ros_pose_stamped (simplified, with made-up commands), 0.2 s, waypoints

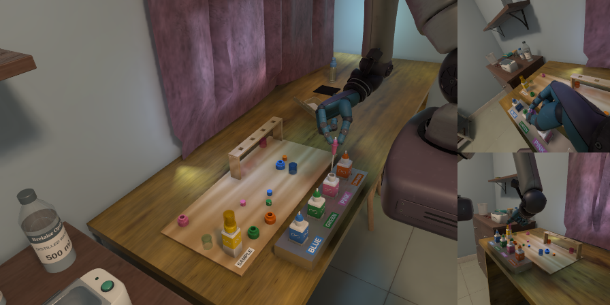R 306 -74 199, -38 72 -58, 88 47 0, 1, tips 15 34 124, 16 56 126, 7 44 68, -10 42 60, -21 40 54. Base. Camera 61 619 635, 53 -65 -54, -81 -58 -9
pose: {position: {x: 0.3056, y: -0.0745, z: 0.1995}, orientation: {x: -0.458, y: -0.761, z: -0.236, w: 0.393}}
gripper: {position: 0.0010}
thumb: {thumb_x: 0.0153, thumb_y: 0.0342, thumb_z: 0.1244}
index: {index_x: 0.0161, index_y: 0.0564, index_z: 0.1260}
middle: {middle_x: 0.0067, middle_y: 0.0441, middle_z: 0.0677}
ring: {ring_x: -0.0097, ring_y: 0.0418, ring_z: 0.0598}
little: {little_x: -0.0212, little_y: 0.0401, little_z: 0.0544}
base: {forward: 0.0000, left: 0.0000, turn_left: 0.000}

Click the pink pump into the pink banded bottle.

pose: {position: {x: 0.3064, y: -0.0748, z: 0.1982}, orientation: {x: -0.460, y: -0.757, z: -0.232, w: 0.401}}
gripper: {position: 0.0000}
thumb: {thumb_x: 0.0157, thumb_y: 0.0388, thumb_z: 0.1231}
index: {index_x: 0.0169, index_y: 0.0512, index_z: 0.1244}
middle: {middle_x: 0.0067, middle_y: 0.0441, middle_z: 0.0678}
ring: {ring_x: -0.0097, ring_y: 0.0418, ring_z: 0.0597}
little: {little_x: -0.0208, little_y: 0.0401, little_z: 0.0540}
